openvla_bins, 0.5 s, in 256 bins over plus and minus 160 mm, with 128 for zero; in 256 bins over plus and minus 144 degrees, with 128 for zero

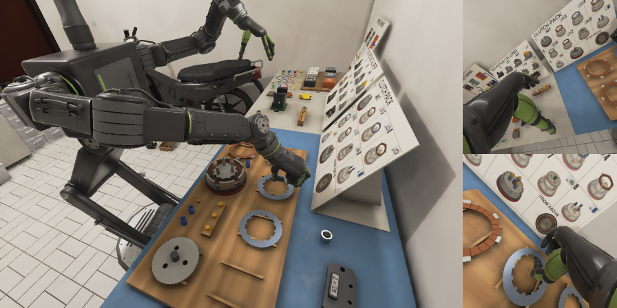R 176 89 634, 7 80 59, 98 6 -19, 16, tips 17 25 107, 17 69 107, 6 43 74, -10 40 66, -21 39 60. L 92 -374 801, 6 80 60, -97 -9 23, 96, tips 15 12 123, 21 -106 124, 4 -106 125, -13 -107 122, -28 -104 102. Base. Camera 505, -7 -80 -60

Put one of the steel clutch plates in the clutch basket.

135 142 138 127 124 125 42 128 128 128 128 128 128 128 128 128 128 128 128 128 128 128 128 128 128 128 128 128 255 128 128 128 128 128 128 128 128 128 128 128 128 128 128 128 128 128 128
